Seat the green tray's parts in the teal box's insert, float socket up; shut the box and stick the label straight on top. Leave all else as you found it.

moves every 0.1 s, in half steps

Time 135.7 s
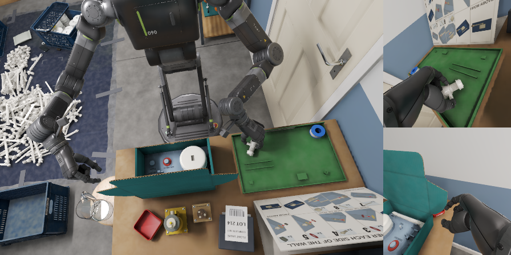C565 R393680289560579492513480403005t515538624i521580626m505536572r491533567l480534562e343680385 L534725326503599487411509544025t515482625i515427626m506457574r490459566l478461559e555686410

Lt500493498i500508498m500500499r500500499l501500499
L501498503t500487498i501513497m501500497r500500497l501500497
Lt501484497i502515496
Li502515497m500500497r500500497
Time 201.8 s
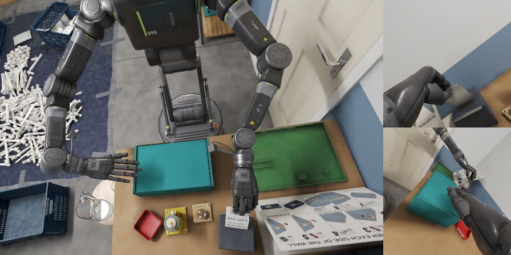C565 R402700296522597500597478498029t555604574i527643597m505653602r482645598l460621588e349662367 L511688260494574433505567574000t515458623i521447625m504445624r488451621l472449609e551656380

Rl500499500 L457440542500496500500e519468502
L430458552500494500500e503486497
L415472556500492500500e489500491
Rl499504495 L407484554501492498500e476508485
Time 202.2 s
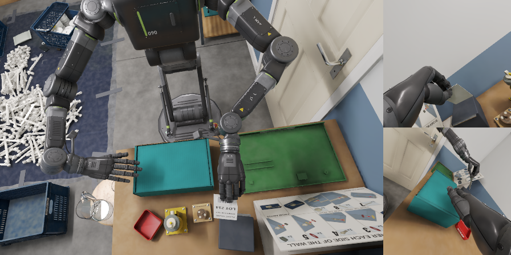C565 R403700296522597500597478498029t555604574i527643597m505653602r482645598l461618591e349662367 L499679269497574433502567574000t515458623i521447625m504445624r488451621l472449609e553652380

L408488552501492498500e466510478
L409490551500492500500e462510476
L413496550500492500500
L415498547500494500500
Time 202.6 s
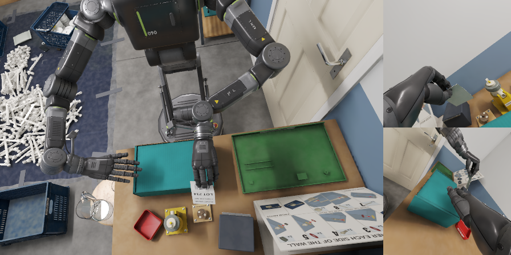C565 R402700296522597500597478498029t555604574i527643597m505653602r482645598l460621588e349662367 L481677279501574433498567574000t515458623i521447625m504445624r488451621l472449609e546655376

L419498542500494500500
L419500542
L419502542500496500500e441512475
L420502545500494500500e437510475
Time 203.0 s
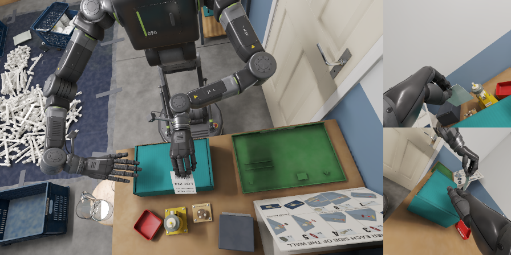C565 R402700296522597500597478498029t555604574i527643597m505653602r482645598l460621588e349662367 L464678288503574433496567574000t515458623i521447625m504445624r488451621l472449609e535659371

L425502543500494500500e437512480
L447508544e456516491
L471514539
L492510527
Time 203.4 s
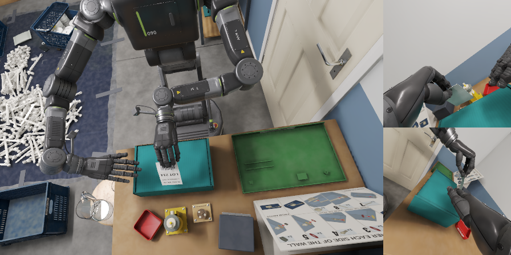C565 R402700296523597500597477498029t555604574i527643597m505653602r482645598l460621588e349662367 L453679296505574433494567574000t515458623i521447625m504445624r488451621l472449609e526661369

hold
hold
Lt500494498i499507497r500501500
hold
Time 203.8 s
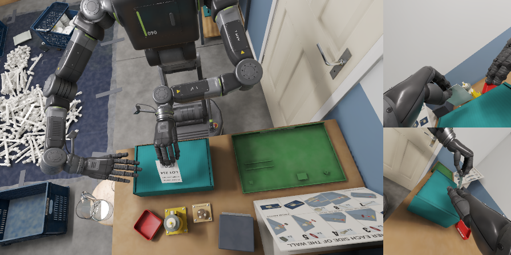C565 R402700296522597500597478498029t555604574i527643597m505653602r482645598l460621588e349662367 L453680297505574433494567574000t515458623i521447625m504445624r488451621l472449609e526662369

R502500501 L501504503
R504502500501500498500 L501518503
R507506499499500497500 L502526505
R507506499 L501526507
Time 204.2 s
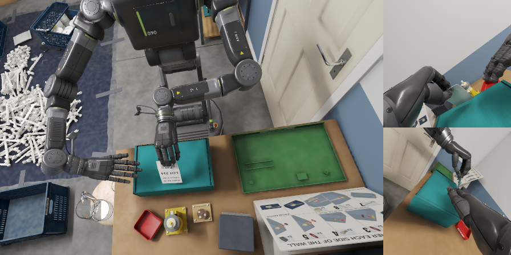C565 R403701296524597500597476498029t555604574i527643597m505653602r482645598l460621588e350663367 L452683297505575434494567574000t515458623i520447625m504445624r488452621l472449609e525664370

R507508499 L500520513
R509508500 L499516522
R511508501501500498500 L498516532500498500500e500510504
R510508502l500499500 L500520538
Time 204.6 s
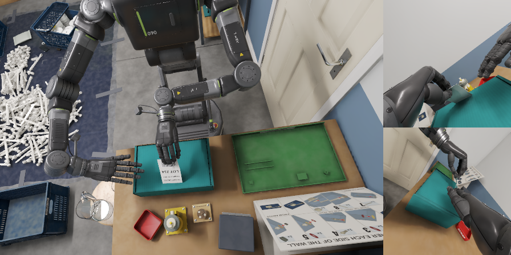C565 R404703295524597500597476498029t555604574i527643597m505653602r482645598l460621588e351664366 L452687301506574434494567574000t515458623i520447625m504445624r488452621l472449609e525666371

R510508502 L500528539
R513508501 L500534539
R514508502l499504495 L499540537
R516508503 L498542532
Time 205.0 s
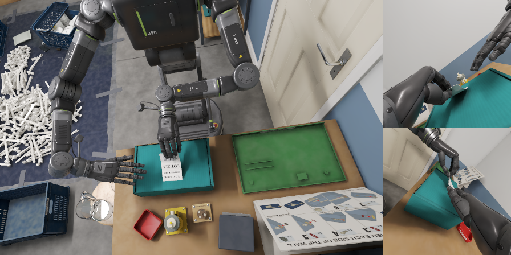C565 R406705295525597500597475498029t555604574i527643597m505653602r482645598l461618591e352665366 L452694308506575434493567574000t515458623i520447625m504445624r488452621l472449609e526671374

R515508505 L500540524e498518510
R515508505 L500534515e497512507
R518508504 L500524509e498508505
R520508505 L501518507
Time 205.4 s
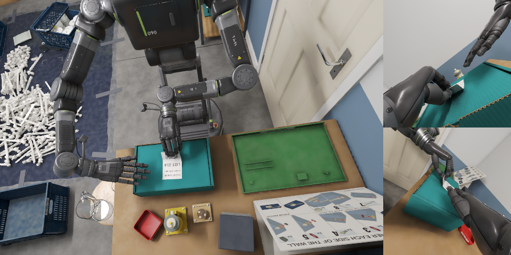C565 R409708295525597500597475498029t555604574i527643597m505653602r482645598l460621588e354666366 L451701312506574433493567574000t514457623i520447625m504445625r488451622l472449609e525674375

R517506506 L501516507
Li500508497r500502499
L502500501
hold
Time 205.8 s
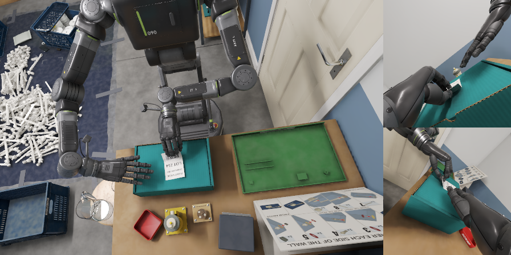C565 R411709296525597500597475498029t555604574i527643597m505653602r482645598l460621588e354667366 L451703312506574434494567574000t515459624i521447625m504446624r487451622l472449609e525675376

hold
hold
hold
hold
R503496503 Lm500501500r501503499
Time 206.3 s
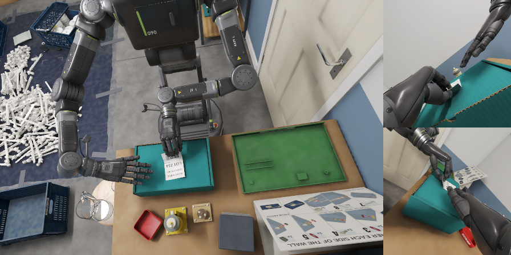C565 R411709296525597500597475498029t555604574i527643597m505653602r482645598l460621588e354667366 L451703312506575434493567574000t515459624i521448625m504446624r487451621l472449609e525675376

hold
hold
hold
hold
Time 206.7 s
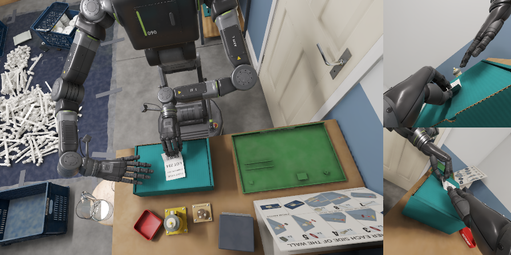C565 R411709296525597500597475498029t555604574i527643597m505653602r482645598l460621588e354667366 L451703312506575434494567574000t515459624i521448625m504446624r488452621l472449609e525675376

L504494502500502500500
L504490502
L502490501
L499492502499504502500
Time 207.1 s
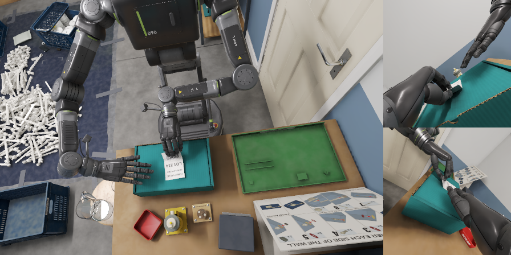C565 R411709296525597500597475498029t555604574i527643597m505653602r482645598l460621588e354667366 L451702312506575434494567574000t515459624i521448625m504446625r488453621l472449609e526674376

L499492502499506502500
L501494503500508500500
Rl500499500 L499496502500512500500
L499498502500510500500
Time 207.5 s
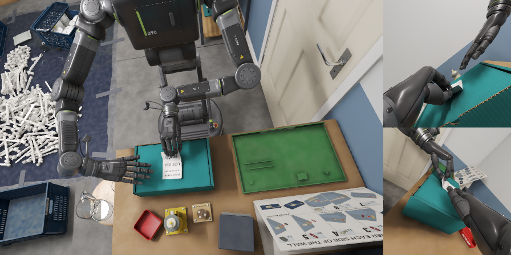C565 R411709296525597500597475498029t555604574i527643597m505653602r482645598l461620589e354667366 L451701312501575433499567575000t515459624i521448625m504446625r488453621l472449609e528673376

hold
R502498501l499504495 L501498503500502500500
hold
hold
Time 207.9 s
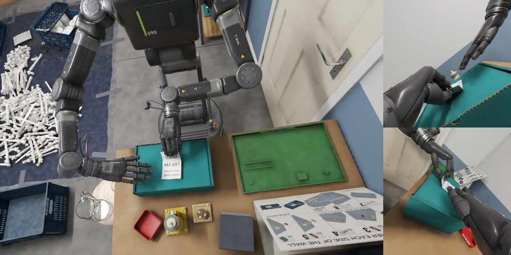C565 R411709296525597500597475498029t555604574i527643597m505653602r482645598l460620589e354667366 L451701312500575433500567575000t515459624i521448625m504446625r488453621l472449609e529673376

L501498503499496502500
L499498502499494502500
L497498501500492500500
L499498502500492500500
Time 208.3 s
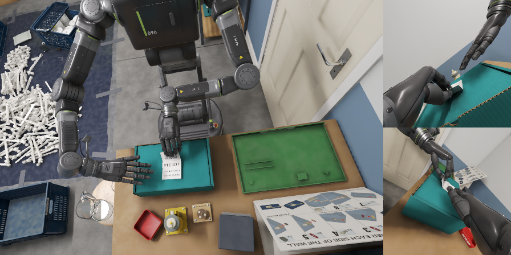C565 R411709296525597500597475498029t555604574i527643597m505653602r482645598l460621588e354667366 L450701312503575433497567575000t515459624i521448625m504446625r488453621l472449609e527674376

L501498503
Rl500502497
hold
hold
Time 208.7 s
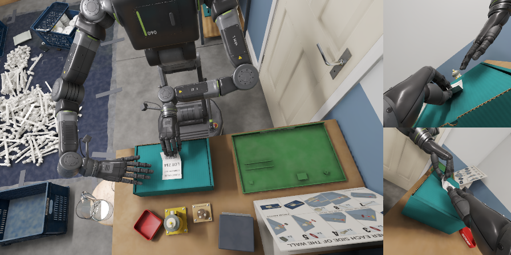C565 R411709296525597500597475498029t555604574i527643597m505653602r482645598l461620588e354667366 L450701312504575433496567574000t515459624i521448625m504445625r488453621l472449609e526674376

hold
R525502503499500502500
R549508503
R560512503
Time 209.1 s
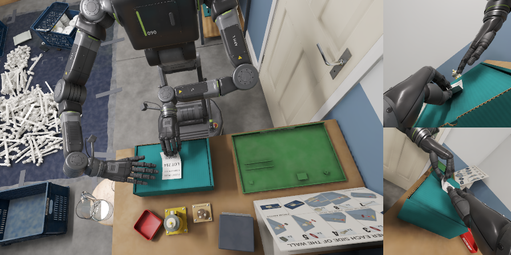C565 R417710296524597500597476498029t555604574i527643597m505653602r482645598l461620588e356668365 L450701312504575433496567574000t515459624i521448625m504445625r488453621l472449609e526674376

R551514504
R541520506e517508497
R534526507498502499500e512508497
R523526504e512510499
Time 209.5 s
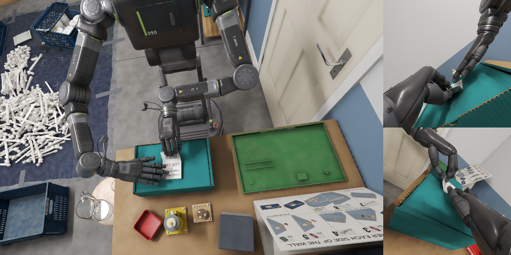C565 R425715296524597499597476497029t555604574i527643597m505653602r482645598l461620588e360669364 L450701312504575433496567574000t515459624i521448625m503445625r488453621l472449609e526674376

R514526504
R505528502
R504526502
R504518502 Lt501493498i499506498r500501499
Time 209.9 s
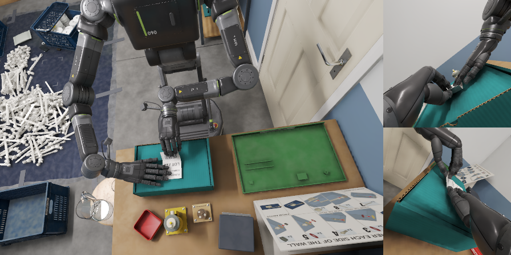C565 R426719296526597498597474497031t555604574i527645595m505656599r482646596l461621588e362672365 L450701312504575433496567574000t515459624i521448625m503445625r488453621l472449609e526674376

hold
Rm499496504
Ri500498502m499496505r500498502 L502498501r500499500
Ri500498503m499495506
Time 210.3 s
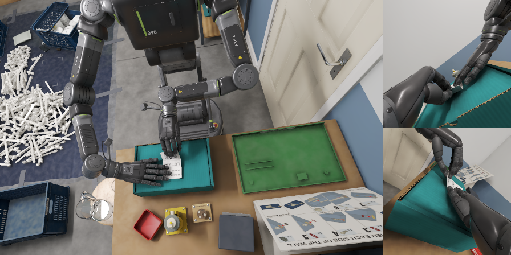C565 R426720296527596498596473497031t555604574i527645595m505656598r483646596l461621588e363672365 L450701312503575433496567574000t515459624i520448625m503445625r488453620l472449609e526674376

Ri499497503m499496505r500498503 Lt500496499i500504499
Rm498494507 Lt501500500i500501500m500501500r500501500
Rr500497503 Lt500501500i500499500m500499500r500500499l500499500
Ri500497503m498493508 Lt500502500i500498500m500498500r500499500l500498500
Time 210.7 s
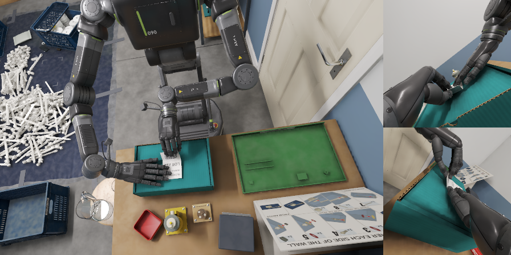C565 R427720296527596498596473498031t555604574i527644596m505655599r482646597l461621588e363672365 L450701312504575433496567574000t515460624i520447626m503445625r488453620l472449609e526674376

Ri500497504 Lt500502500i500497500m500497500r500497500l500497500
Rm498493508 Lt500503500i500497500m500496500r500497500l500496500
Rr500497503 Lt500508500i500492500m500494500r500489501l500490500
Rm498493508r500497504 Lt501509500r500488501l500492500
